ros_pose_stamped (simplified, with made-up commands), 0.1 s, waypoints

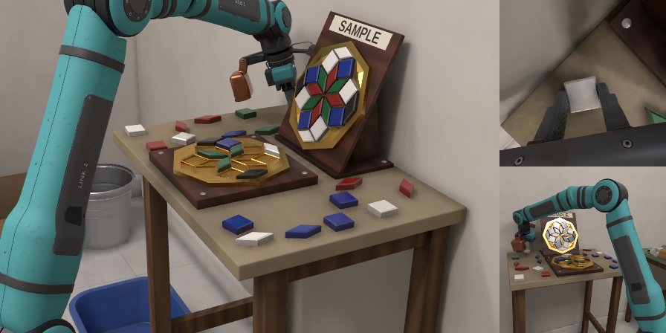R 805 368 29, 25 -17 -95, -54 -84 0, 37. Camera -67 -995 579, 44 80 -40, 88 -48 1
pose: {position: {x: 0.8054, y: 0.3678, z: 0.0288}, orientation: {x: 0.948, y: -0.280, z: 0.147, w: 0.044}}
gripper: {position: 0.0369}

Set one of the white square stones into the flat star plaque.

pose: {position: {x: 0.7761, y: 0.3650, z: 0.0700}, orientation: {x: 0.947, y: -0.284, z: 0.147, w: 0.044}}
gripper: {position: 0.0270}
